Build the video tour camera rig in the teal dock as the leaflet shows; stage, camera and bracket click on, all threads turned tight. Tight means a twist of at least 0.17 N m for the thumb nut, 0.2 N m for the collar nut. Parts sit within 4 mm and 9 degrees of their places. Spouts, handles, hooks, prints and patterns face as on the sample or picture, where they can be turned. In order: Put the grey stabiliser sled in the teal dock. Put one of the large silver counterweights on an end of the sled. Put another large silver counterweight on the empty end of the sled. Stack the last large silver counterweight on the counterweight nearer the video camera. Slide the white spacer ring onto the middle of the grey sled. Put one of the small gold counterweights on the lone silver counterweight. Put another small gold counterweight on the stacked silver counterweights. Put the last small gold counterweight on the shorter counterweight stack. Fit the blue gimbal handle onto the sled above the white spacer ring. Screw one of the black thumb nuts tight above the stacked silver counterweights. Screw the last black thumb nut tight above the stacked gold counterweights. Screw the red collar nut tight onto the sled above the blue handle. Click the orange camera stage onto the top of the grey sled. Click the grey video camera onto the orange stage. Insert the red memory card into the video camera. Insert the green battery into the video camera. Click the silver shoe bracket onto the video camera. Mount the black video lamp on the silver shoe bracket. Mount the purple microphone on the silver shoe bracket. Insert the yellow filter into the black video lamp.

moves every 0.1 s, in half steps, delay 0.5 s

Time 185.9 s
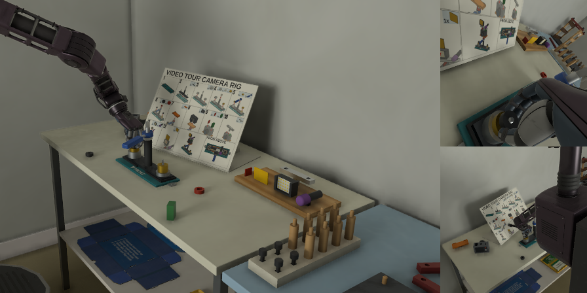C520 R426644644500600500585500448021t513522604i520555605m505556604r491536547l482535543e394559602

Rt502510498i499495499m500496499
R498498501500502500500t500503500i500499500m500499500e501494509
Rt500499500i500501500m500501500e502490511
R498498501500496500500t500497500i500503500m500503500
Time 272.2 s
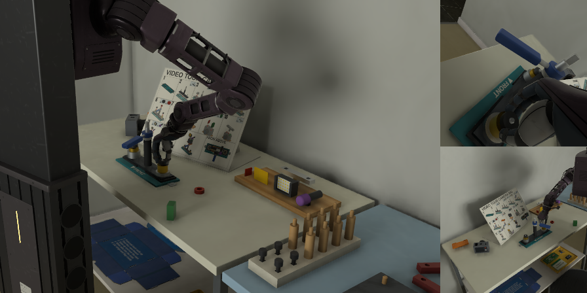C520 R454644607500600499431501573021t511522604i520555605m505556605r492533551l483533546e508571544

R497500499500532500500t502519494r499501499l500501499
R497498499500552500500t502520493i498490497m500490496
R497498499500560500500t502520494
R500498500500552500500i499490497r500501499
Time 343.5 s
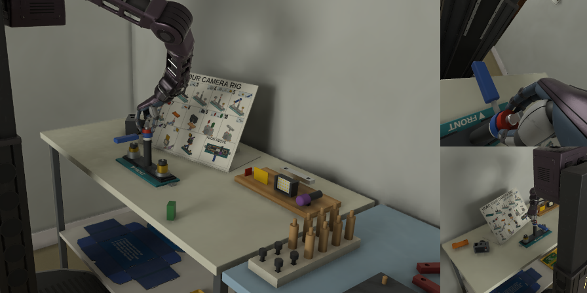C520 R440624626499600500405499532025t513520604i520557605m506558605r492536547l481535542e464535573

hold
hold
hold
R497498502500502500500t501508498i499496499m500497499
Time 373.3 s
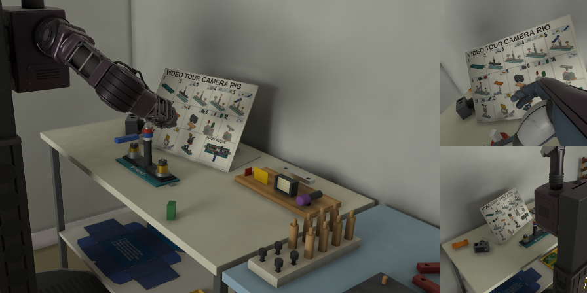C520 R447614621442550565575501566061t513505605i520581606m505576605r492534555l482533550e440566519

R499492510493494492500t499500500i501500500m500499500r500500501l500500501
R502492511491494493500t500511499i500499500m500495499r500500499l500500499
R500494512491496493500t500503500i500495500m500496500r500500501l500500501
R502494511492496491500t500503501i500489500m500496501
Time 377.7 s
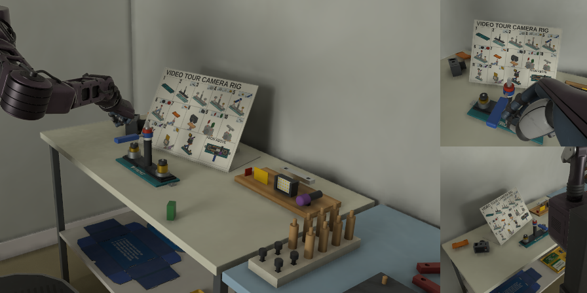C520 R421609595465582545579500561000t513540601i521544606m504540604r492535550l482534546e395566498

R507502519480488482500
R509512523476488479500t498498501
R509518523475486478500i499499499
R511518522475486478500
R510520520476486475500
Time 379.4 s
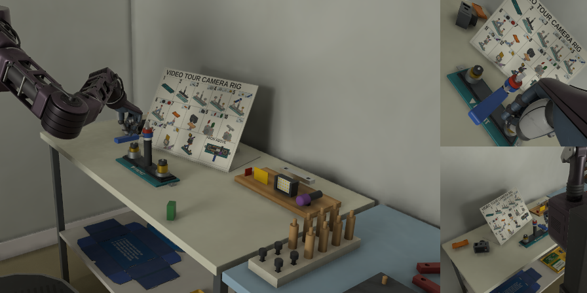C520 R428621604500600500561500579000t513540601i521544606m503541604r492535550l482534546e408583518

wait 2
R497512502
R498524504
R496530505502498499500
R496526505
R491518508
R489508509
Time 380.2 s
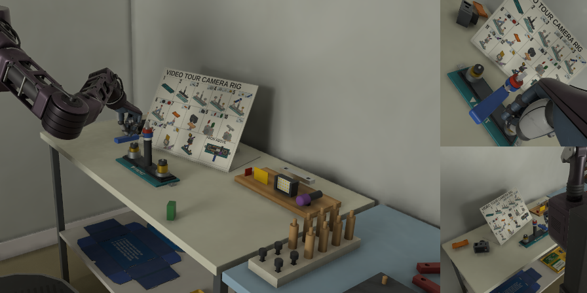C520 R428621604500600500561500579000t513540601i521543606m503541604r492535550l482534546e408583518

hold
R498498504
Rt499498500
hold
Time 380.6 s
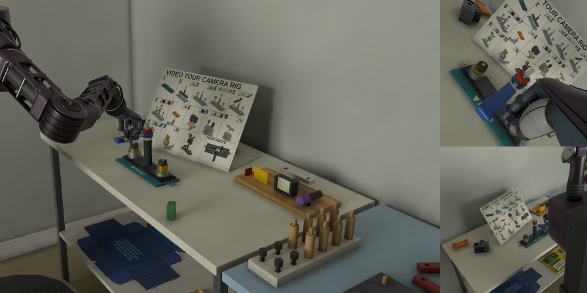C520 R427626604500600500560500580000t513540601i521543606m503541604r492535550l482534546e407585518

hold
R501500497t499498501
R503498493
R503486493
R503468498
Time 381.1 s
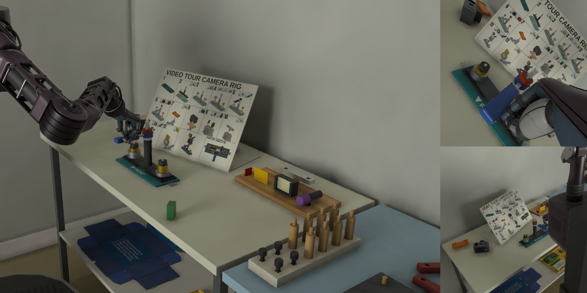C520 R426627605500600500560500580000t512539601i520543606m503541604r492535550l482534546e407586519

R504446502500504500500t499496501i500500499m500503501r500500501
R506430506500506500500t499491502i501505501m500507502r500499503l500499502
R510432508500510500500t499488502i501506500m499509502r500499504l500499503e527466514
R513444511500512500500t499488501i500508500m500510501r500499504l500499503e530460515
R514454512500514500500m501506500r500500502e529460517
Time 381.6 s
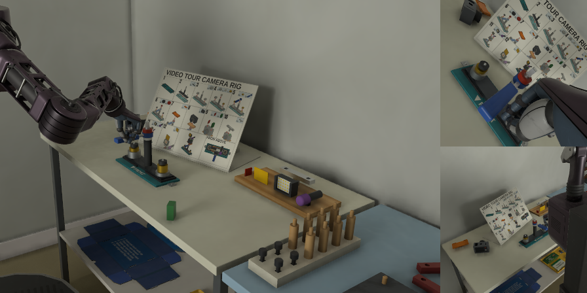C520 R427626604500600500560500580000t512539601i520543606m503541604r492535550l482534546e406585518

R514460512500514500500t500494501i499507500m501506500r500500501e526464517
R516462511500516500500m501503500e524466516
R516464511500514500500t501495501i500505500m501505500e522464517
R516464511500514500500t501497500e521462515
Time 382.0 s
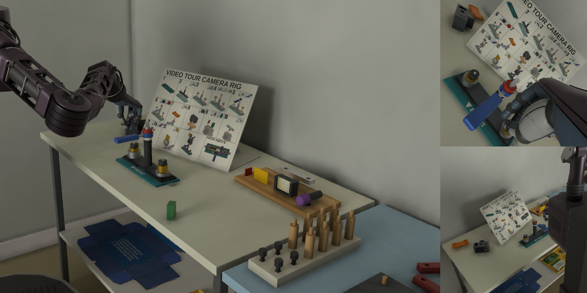C520 R428614605500600501563499577002t512532603i521546606m503547606r492534553l482533548e410581520

R515464510500514500500t501496500i500505500m501505500e519460516
R515462510498516501500m501503499e520456518
R516462511500514500500t501496501i499505500m500504500e518452515
R516462511499514498500m500503500e517446513
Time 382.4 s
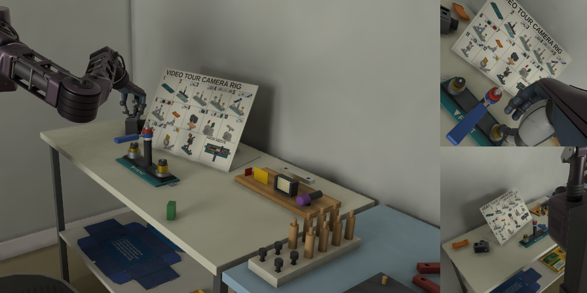C520 R432606607500600501571499571019t511523604i520554606m504555606r492534555l482533550e416573523

R515464510499514498500t500495500i500505500m500505500e514444512
R513462511500516500500e513440518
R514464512500514500500t500496500i500504500m500504500e511446514
R514462512500514500500t500496500i500504500m500503500
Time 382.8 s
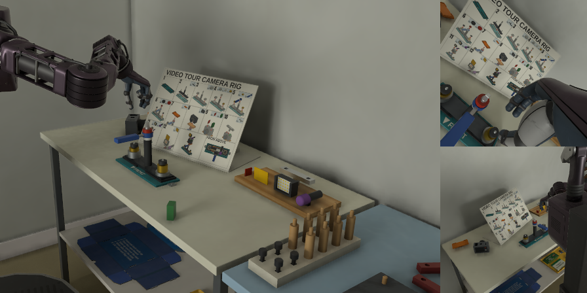C520 R435599609500600500577500563028t512519604i520559606m505560606r492534555l482533550e420565526

R513464511500514500500t500495500i500505500m500505500e505448516
R513464511500514500500t500495500i500504500e504444514
R515464510500514500500t500495500i500504500m500504500e501442518
R516464511500514500500t500496500i500504500m500504500e501454518
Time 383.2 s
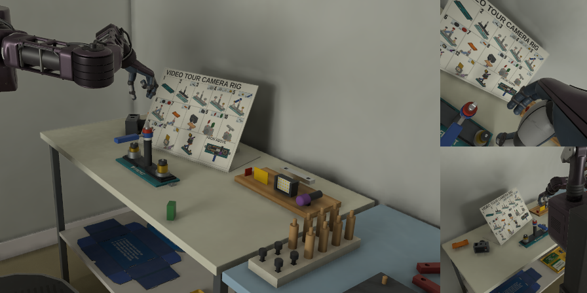C520 R438592610500600500583500555037t512515604i520564606m505564605r492534555l482533550e423555530

R514466512500516500500t500495500i500505500m500505500e500454519
R513466511500516500500i500504500e498456520
R513466511499514498500t500494500i500505500m500505500e497456518
R515466510499514498500m500504500e497460518
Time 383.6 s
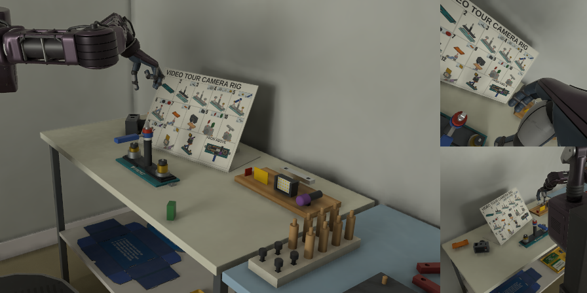C520 R442585612500600500588500547047t512510605i520569606m505569605r492534555l482533550e425544533

R513470511500514500500t500495500i500505500m500505500e495460519
R513478511500514500500e497470518
R511486510500512500500e498478515
R507494508
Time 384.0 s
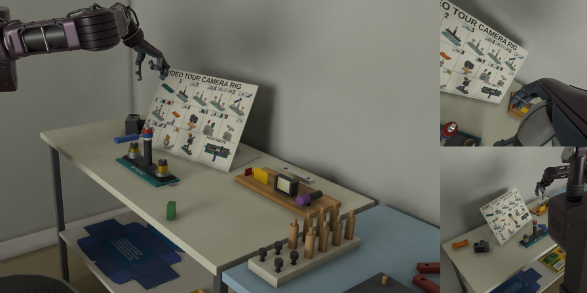C520 R445578614500600500593500537057t512505605i520574606m505574605r492534555l482533550e425535537

R502498503
hold
hold
hold
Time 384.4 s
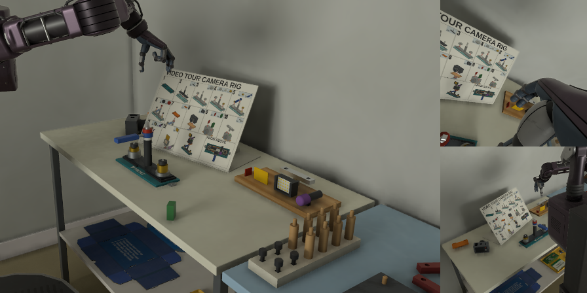C520 R448572616500600500596500528068t512499605i520580606m505580606r492534555l482533550e424528541

hold
hold
B503500506
B508501516
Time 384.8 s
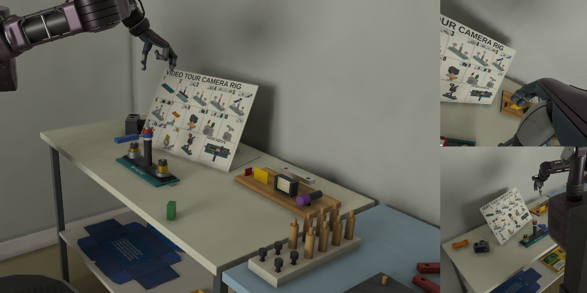C520 R450572617500600500597500525070t512498605i520580606m505580606r492534555l482533550e424526542

B513503528
B518504539
B523505549
B527506558
B530506565
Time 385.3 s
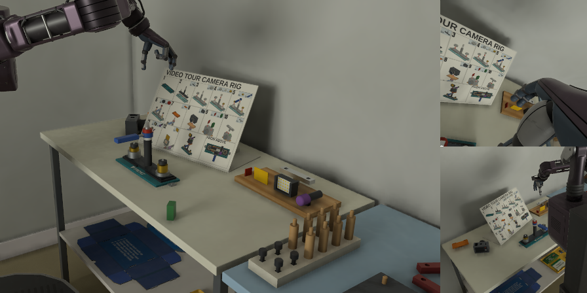C520 R450571618500600500596500527070t512498605i520580606m505580606r492534555l482533550e425526543

B533507572
B535508575
B536509577
B536509579
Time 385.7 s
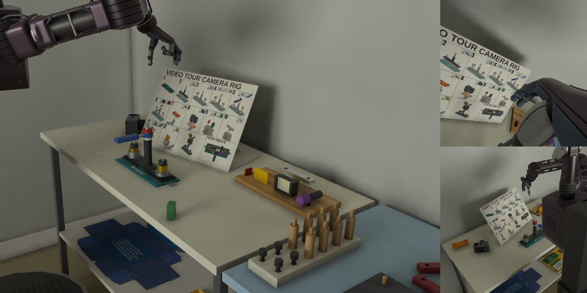C520 R452572640500600500592500539070t512498605i520580606m505580606r492534555l482533550e436526560

B535508577
B534507573
B531507567
B529507563
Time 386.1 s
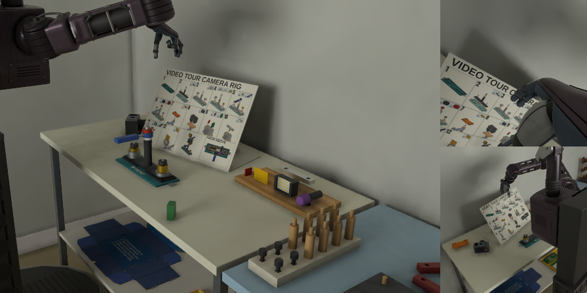C520 R451572676500600500582500558070t512498605i520580606m505580606r492534555l482533550e451526593

B525506555
B521504545
B516503535
B511502524
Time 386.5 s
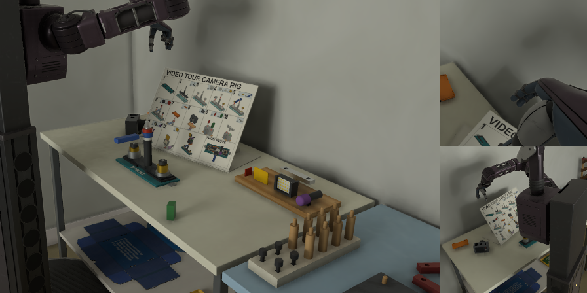C520 R440572714500600500566500575070t512498605i520580606m505580606r492534555l482533550e459526633

B506501512
hold
hold
hold
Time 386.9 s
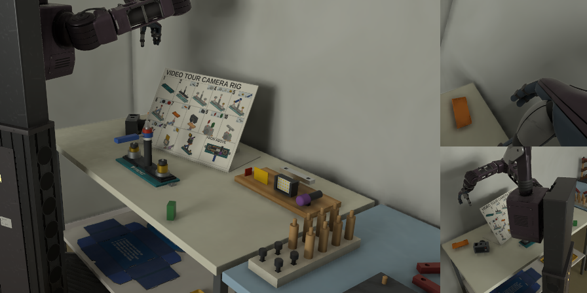C520 R427572737500600500554500584070t512498605i520580606m505580606r492534555l482533550e459526663

hold
hold
R500502507500506500500
R501510513500512500500e489492513
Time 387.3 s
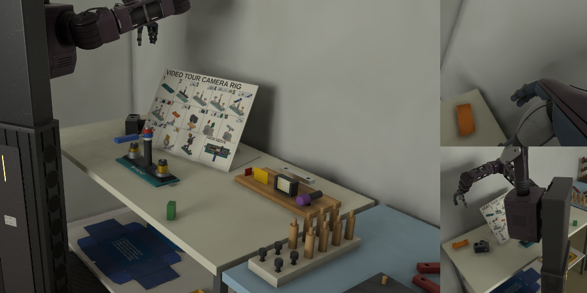C520 R425572742500600500551500586070t512498605i520580606m505580606r492534555l482533550e459526671

R503546524500520500500e480490526
R505584532500524500500e470490539
R507610535500528500500e461498551
R508614537502528499500e453506558
